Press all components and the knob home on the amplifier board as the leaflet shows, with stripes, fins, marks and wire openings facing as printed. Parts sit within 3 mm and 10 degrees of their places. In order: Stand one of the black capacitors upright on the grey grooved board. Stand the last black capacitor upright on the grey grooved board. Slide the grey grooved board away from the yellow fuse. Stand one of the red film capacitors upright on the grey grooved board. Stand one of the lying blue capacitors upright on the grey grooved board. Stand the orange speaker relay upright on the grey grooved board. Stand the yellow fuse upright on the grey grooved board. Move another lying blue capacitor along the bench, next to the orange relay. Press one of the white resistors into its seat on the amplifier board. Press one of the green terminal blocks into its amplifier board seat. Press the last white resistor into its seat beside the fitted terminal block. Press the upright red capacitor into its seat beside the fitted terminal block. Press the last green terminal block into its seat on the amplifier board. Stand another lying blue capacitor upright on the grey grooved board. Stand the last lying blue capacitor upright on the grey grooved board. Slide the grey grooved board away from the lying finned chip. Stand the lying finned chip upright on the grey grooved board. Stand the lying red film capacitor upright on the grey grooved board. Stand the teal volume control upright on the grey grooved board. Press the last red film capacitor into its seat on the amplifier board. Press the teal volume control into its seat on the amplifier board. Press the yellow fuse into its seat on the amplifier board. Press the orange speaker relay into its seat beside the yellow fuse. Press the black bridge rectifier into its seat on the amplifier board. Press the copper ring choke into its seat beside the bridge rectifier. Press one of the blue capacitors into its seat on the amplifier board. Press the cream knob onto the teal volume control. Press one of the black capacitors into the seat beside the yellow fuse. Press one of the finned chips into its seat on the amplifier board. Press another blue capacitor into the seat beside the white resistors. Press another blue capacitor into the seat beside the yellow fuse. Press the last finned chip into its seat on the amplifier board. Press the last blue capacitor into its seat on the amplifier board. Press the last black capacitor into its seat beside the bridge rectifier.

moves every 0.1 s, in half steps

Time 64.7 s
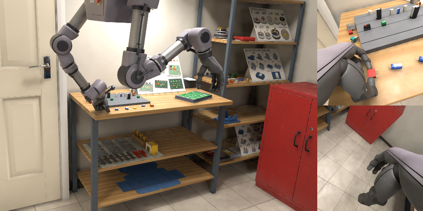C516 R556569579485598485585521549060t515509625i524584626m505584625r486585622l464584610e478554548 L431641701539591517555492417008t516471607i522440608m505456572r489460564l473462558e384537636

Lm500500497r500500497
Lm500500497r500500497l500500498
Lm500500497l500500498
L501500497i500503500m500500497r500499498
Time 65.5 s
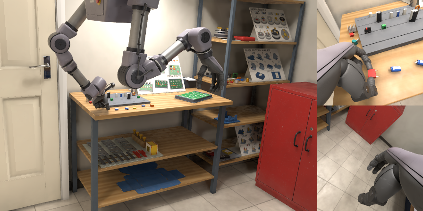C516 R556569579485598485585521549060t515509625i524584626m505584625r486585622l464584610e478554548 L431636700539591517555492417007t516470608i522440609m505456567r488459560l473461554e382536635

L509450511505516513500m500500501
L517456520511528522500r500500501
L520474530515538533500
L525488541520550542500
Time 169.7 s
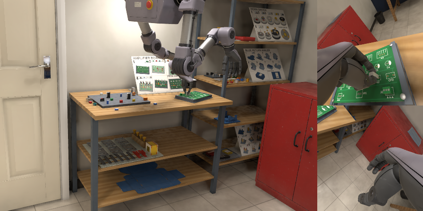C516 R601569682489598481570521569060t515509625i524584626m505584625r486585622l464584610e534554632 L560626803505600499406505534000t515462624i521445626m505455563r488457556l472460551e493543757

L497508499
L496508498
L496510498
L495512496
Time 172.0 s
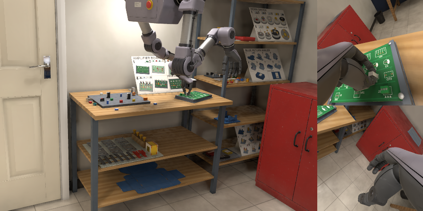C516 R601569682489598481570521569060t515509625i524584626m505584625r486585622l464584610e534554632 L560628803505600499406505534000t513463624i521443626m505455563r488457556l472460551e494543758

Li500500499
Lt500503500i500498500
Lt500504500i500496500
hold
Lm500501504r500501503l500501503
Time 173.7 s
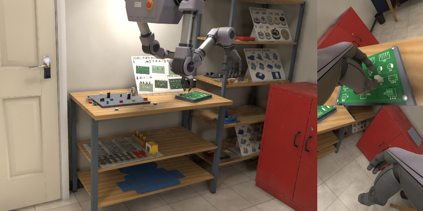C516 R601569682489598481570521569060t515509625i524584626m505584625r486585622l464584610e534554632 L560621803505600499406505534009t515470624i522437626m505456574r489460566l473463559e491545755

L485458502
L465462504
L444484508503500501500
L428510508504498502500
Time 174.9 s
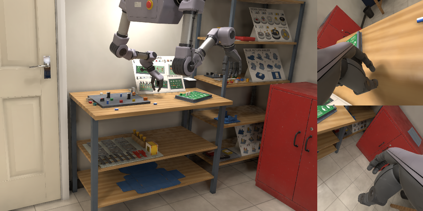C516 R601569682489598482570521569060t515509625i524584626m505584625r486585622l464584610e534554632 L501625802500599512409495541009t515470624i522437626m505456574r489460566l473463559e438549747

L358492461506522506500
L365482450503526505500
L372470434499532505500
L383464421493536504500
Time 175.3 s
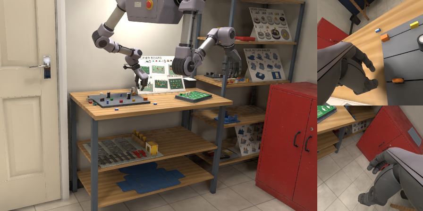C516 R601569682489598482569521569060t515509625i524584626m505584625r486585622l464584610e534554632 L476622794499599515417490555009t515470624i522437626m505456574r489460566l473463559e409534746

L401460412490536503500
L422458412488532503500
L442462418485528502500
L454466427484524500500
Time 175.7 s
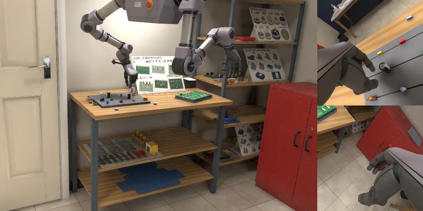C516 R601569682489598482570521569060t515509625i524584626m505584625r486585622l464584610e534554632 L456613773499600508435494576009t515470624i522437626m505456574r489460566l473463559e393513751

L467474441486518499500
L475480454488514500500
L489488474
hold
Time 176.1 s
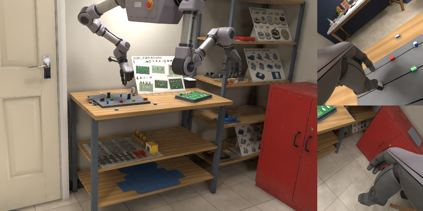C516 R601569682489598481570521569060t515509625i524584626m505584625r486585622l464584610e534554632 L451608762500600501443500582009t515470624i522437626m505456574r489460566l473463559e389503755

L500500500498500501500
hold
hold
B500499501
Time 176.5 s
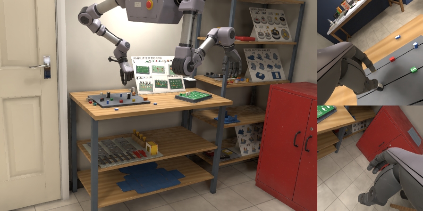C516 R601569682489598481570521569060t515509625i524584626m505584625r486585622l464584610e534554632 L451608762500600500443500582009t515470624i522437626m505456574r489460566l473463559e390504755

B502495510
B506487527
B511477546
B514470558
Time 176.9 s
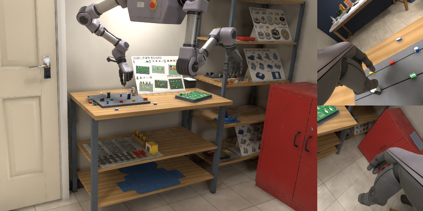C516 R605569688490598481564521574060t515509625i524584626m505584625r486585622l464584610e542554633 L449608757500600500437500578009t515470624i522437626m505456574r489460566l473463559e389504745

B515469562
B514471559
B512476549
B508484532
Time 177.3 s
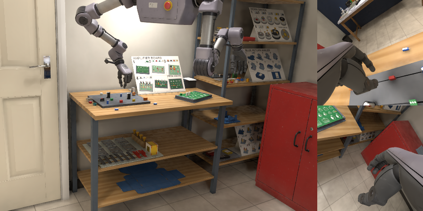C516 R615569700494598479553521582060t515509625i524584626m505584625r486585622l464584610e562554638 L450608745500600500426500567009t515470624i522437626m505456574r489460566l473463559e392504723

B503493514
hold
hold
hold
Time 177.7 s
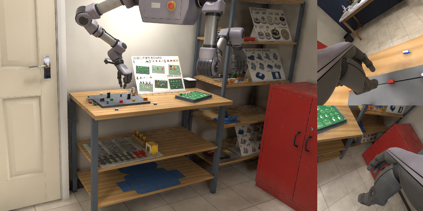C516 R616569704494598479549521584060t515509625i524584626m505584625r486585622l464584610e564554638 L450608742500600500424500564009t515470624i522437626m505456574r489460566l473463559e393504719

hold
hold
L500502500
L498514501
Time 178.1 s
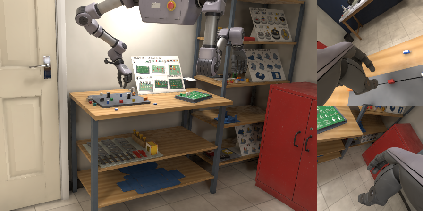C516 R616569704494598479549521584060t515509625i524584626m505584625r486585622l464584610e564554638 L450608743500600500424500565009t515470624i522437626m505456574r489460566l473463559e393504719

L497530502
L500544500
L503550498
L505544497
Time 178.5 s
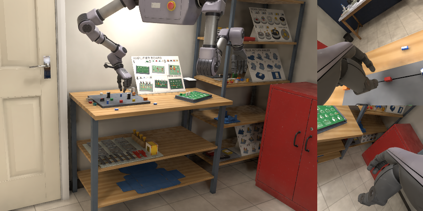C516 R617569704494598479549521584060t515509625i524584626m505584625r486585622l464584610e564554638 L450616743500600500424500564009t515470624i522437626m505456574r489460566l473463559e399516711

L503532498
L500516500
hold
hold
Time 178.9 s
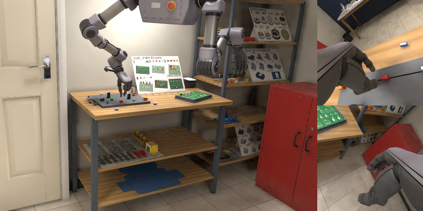C516 R617569704494598479549521584060t515509625i524584626m505584625r486585622l464584610e564554638 L450621742500600500424500565009t515470624i522437626m505456574r489460566l473463559e403521708

hold
L493520492
L487540487498500501500
L491544485
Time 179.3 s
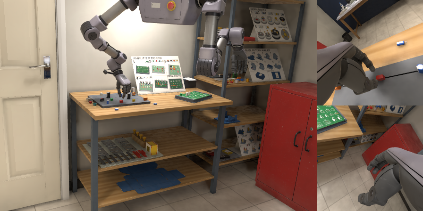C516 R616569704494598479549521584060t515509625i524584626m505584625r486585622l464584610e564554638 L449626741500600499424500564009t515470624i522437626m505456574r489460566l473463559e405524706

L495536491
L496526498500502500500
L499518498
L500510500
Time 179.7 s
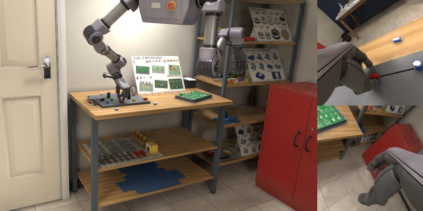C516 R617569704494598479549521584060t515509625i524584626m505584625r486585622l464584610e564554638 L448631740500600499424501565009t515470624i522437626m505456574r489460566l473463559e409529704

hold
hold
Lt500499500i500502500
L500502500t500496500i500505500
Li500505500
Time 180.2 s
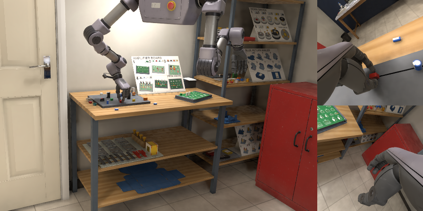C516 R617569704494598479549521584060t515509625i524584626m505584625r486585622l464584610e564554638 L448631740500600499424500565006t515469624i522439626m505456574r489460566l473463559e410529703

L500500500t500496500i500506500
Lt500497500i500506500
Lt500497501i500506500
Lt500498499i500504498
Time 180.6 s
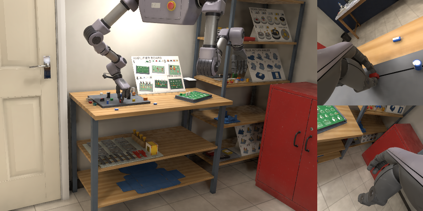C516 R616569704494598479549521584060t515509625i524584626m505584625r486585622l464584610e564554638 L448631740500600499424500565001t515466624i521444626m505456574r489460566l473463559e410529703

Lt501490497i499511495m500500498r500500498l500500498
Lt502483493i499517491m500500497r500500497
Lt502480492i498519491m500500497l500500497
Lm500500497r500500497
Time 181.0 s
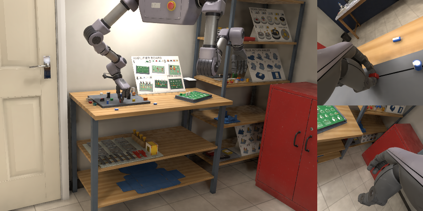C516 R617569704494598479549521584060t515509625i524584626m505584625r486585622l464584610e564554638 L448631740500600499424501565000t514464624i521446625m505456571r489460563l473463557e410529703

Lt504482493m500500497r500500497l500500498
Li498519491m500500497l500500498
Lm500500497r500500497l500500498
hold
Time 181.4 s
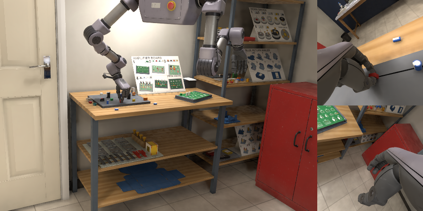C516 R617569704494598479549521584060t515509625i524584626m505584625r486585622l464584610e564554638 L448631740500600499424501565000t514464623i521446625m505456567r489460560l473463555e410529703

Lm500500497r500499497l500499498
L500494500
L500486500
L498476501t505482494m500499498r500499498l500499499
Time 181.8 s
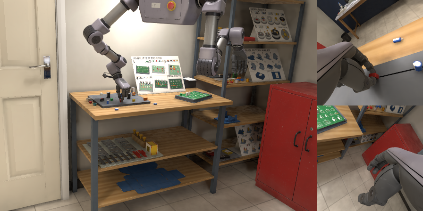C516 R617569704494598479549521584060t515509625i524584626m505584625r486585622l464584610e564554638 L448630740500600499424500565000t514464623i521446625m505456565r488459557l473462553e409528704

L499470503
L500466500
L500464500r500499500l500499499
L502460508500498500500
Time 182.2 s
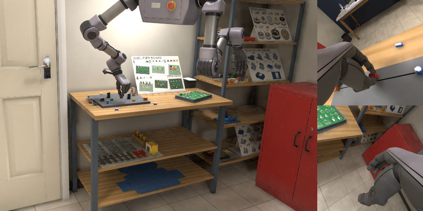C516 R617569704494598479549521584060t515509625i524584626m505584625r486585622l464584610e565554638 L448623740499600499424500565000t513464624i521446625m505455563r488458556l472461552e403522706

L510458520503494501500
L523468538507488500500
L537484555510484501500
L557496573510480501500
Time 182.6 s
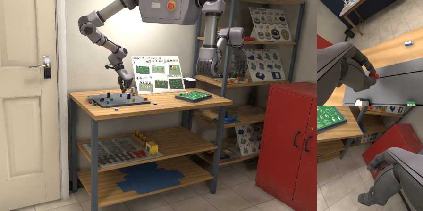C516 R616569704494598479549521584060t515509625i524584626m505584625r486585622l464584610e564554638 L452617747498600503419497559000t513464624i521446625m505455563r488457556l472460551e400518711

L575502583510476501500
L594506588508474502500
L610508588507474500500t506482493
L624506582503476498500
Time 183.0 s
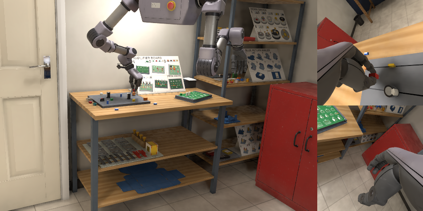C516 R616569704494598479549521584060t515509625i524584626m505584625r486585622l464584610e564554638 L471618766497600508410493543000t514464624i521446625m505455563r488457556l472460551e416536711

L629506577502480496500
L636504568501484497500
L641500560500486496500
L641496553498490497500
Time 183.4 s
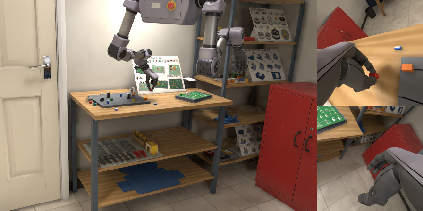C516 R617569704495598479549521584060t515509625i524584626m505584625r486585622l464584610e564554638 L498619781498600508405496532000t514464624i521446625m505455563r488457556l472460551e446552716

L641492549498492497500
L643488545497494495500
L642486539497496495500
L633482532
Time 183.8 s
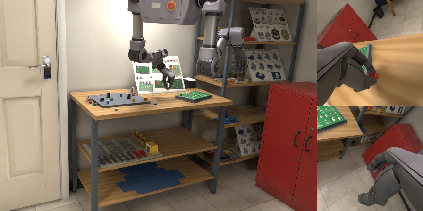C516 R617569704495598479549521584060t515509625i524584626m505584625r486585622l464584610e564554638 L528617791501600505404500527000t514464624i521446625m505455563r488457556l472460551e476554726

L619482524499500498500
L599486518
L583490514501502497500
L558502507501502497500
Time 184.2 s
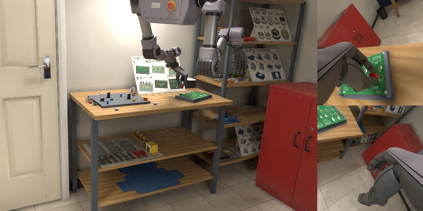C516 R617569704494598479549521584060t515509625i524584626m505584625r486585622l464584610e564554638 L550614796503600504404501528000t514464624i521446625m505455563r488457556l472460551e494550732

L534514503
L516518500t507482493
L504516500
L498510501
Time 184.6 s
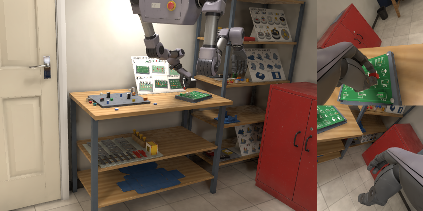C516 R617569704494598479549521584060t515509625i524584626m505584625r486585622l464584610e564554638 L555617796503600504404502528000t515464624i521446625m505455563r488457556l472460551e498548735

L498504501
hold
hold
L501512502497510499500
